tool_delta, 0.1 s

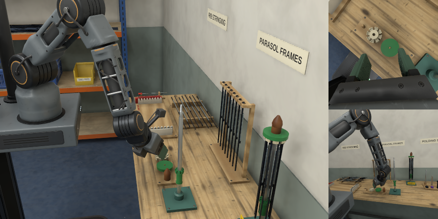R -31 556 912, 36 77 52, 84 -3 -55, 62. Camera 654, 0 41 91, 100 0 0

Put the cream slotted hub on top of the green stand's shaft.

R527484538507487495500
